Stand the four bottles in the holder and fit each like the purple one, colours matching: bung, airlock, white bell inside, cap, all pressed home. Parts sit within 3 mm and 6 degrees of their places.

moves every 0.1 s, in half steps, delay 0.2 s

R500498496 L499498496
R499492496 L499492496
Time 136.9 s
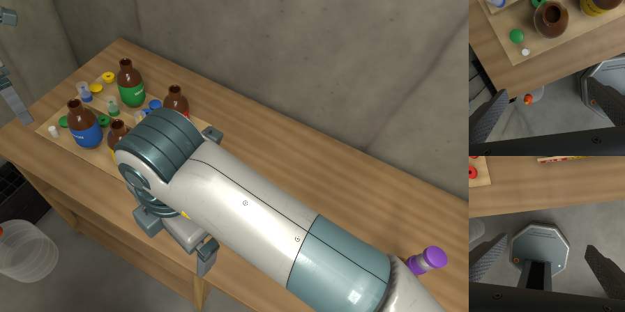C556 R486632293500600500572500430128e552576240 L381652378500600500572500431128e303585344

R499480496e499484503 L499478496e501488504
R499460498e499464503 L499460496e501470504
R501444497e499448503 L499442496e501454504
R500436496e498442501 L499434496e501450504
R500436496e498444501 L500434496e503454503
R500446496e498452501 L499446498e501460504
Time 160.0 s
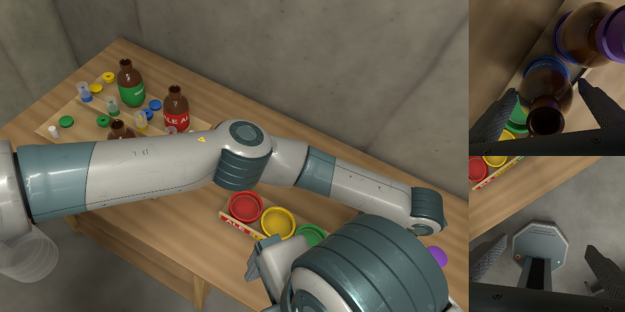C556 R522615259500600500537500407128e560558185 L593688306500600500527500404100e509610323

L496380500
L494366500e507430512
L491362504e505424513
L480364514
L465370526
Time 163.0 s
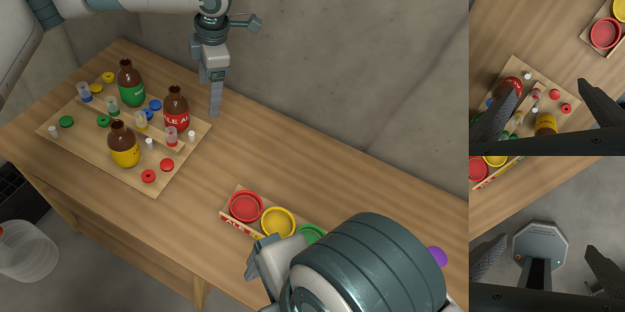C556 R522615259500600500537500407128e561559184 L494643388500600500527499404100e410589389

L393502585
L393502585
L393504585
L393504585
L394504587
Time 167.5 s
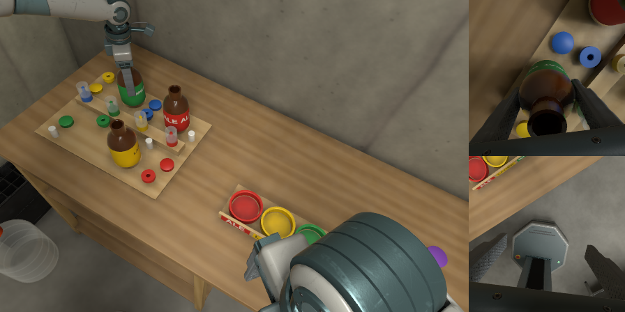C556 R522615259500600500537500407128e561559184 L433690439500600500527500404079e378587383

L499474498500500500490
L499454498
L499434496
L499426496
L499434496
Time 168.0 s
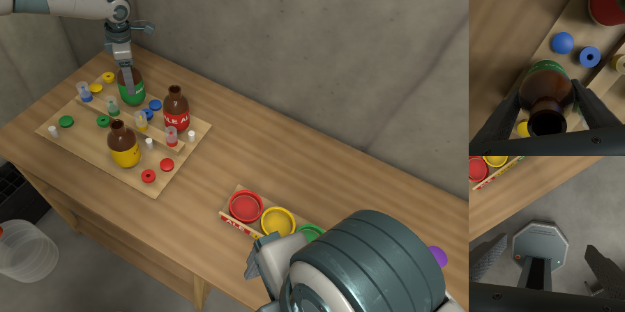C556 R522615260500600500537500407128e561559184 L433687439500600500527500404079e377586383

L499452496
hold
hold
hold
hold
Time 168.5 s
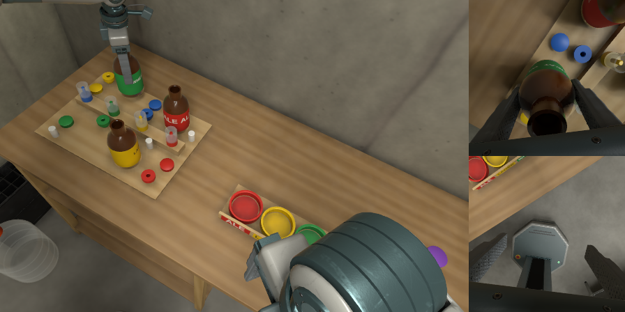C556 R522615259500600500537500407128e561559184 L433677439500600500527500404079e374584382

hold
hold
L502470489
L507446474
L518424446
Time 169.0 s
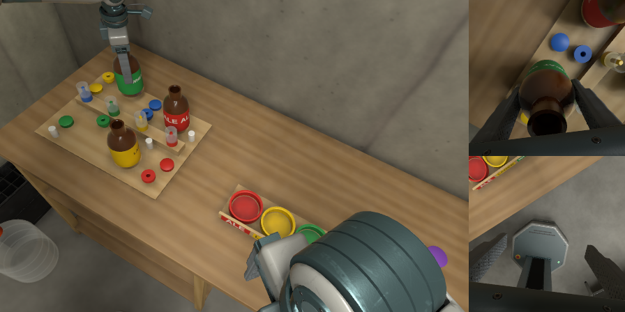C556 R522615259500600500537500407128e561559184 L433677439500600500527500404079e374584382

L526420417
L537426394
L543436383
L548448377
L552454378499500498500
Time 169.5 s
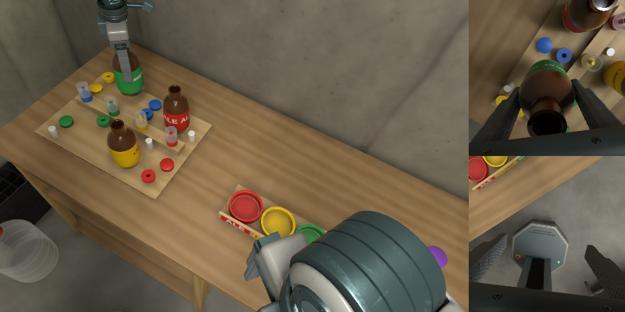C556 R522615259500600500537500407128e561559184 L437664427500600500527500404079e368580379

L557458378
L561462379
L565470377
L570480379
L575494382
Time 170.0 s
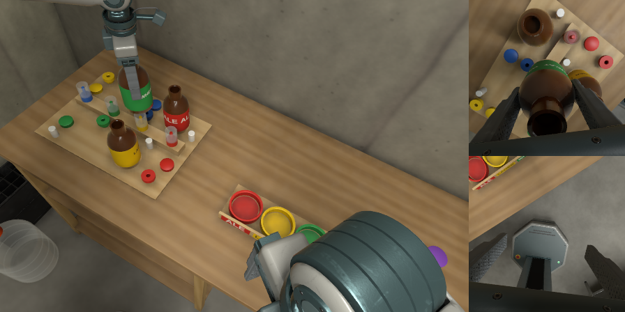C556 R522615259500600500537500407128e561559184 L448655402500600501527501404079e367578378

L578504385
L582510388
L585512391
L588512394e618550528
L591514397e626548523
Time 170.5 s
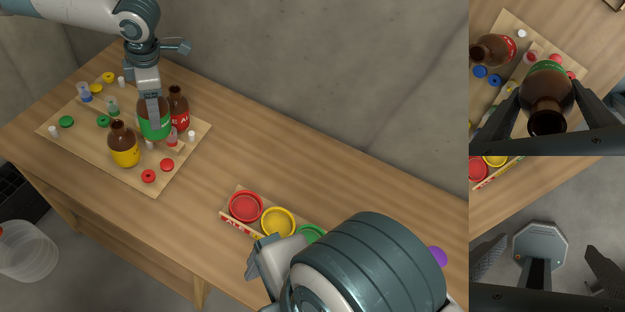C556 R522615259500600500537500407128e561559184 L465655378500600501527501404079e380584384

L595512402
L599514405
L602514408
L604514414
L607512417
